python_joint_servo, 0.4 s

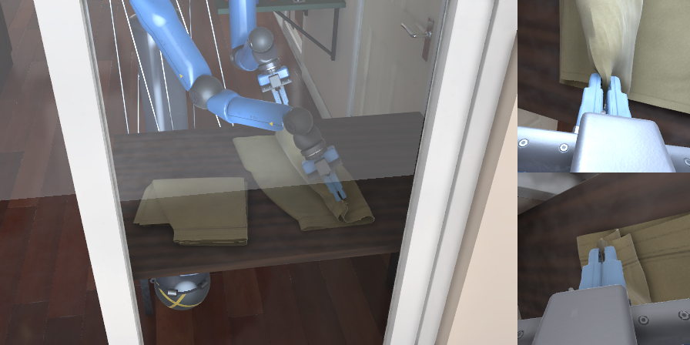R joints -2 35 65 2 -62 50, 774 -180 80, 62 5 -79, -57 -66 -49, 5. L joints -38 0 129 -16 -107 -14, 421 28 124, 44 0 -90, -62 -72 -31, 9. Torso joints 630. Base. Camera 1423 -1279 1037, -53 62 -58, 76 65 0
right.servo_j([-0.043, 0.608, 1.136, 0.027, -1.079, 0.873])
right.gripper.move(0.005)
left.servo_j([-0.658, -0.001, 2.258, -0.287, -1.872, -0.248])
left.gripper.move(0.009)
torso.move(0.630)
base.move(0.000, 0.000, 0.000)

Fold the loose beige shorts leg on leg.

right.servo_j([-0.007, 0.556, 1.179, 0.103, -1.038, 0.830])
right.gripper.move(0.000)
left.servo_j([-0.753, -0.021, 2.204, -0.339, -1.854, -0.162])
left.gripper.move(0.005)
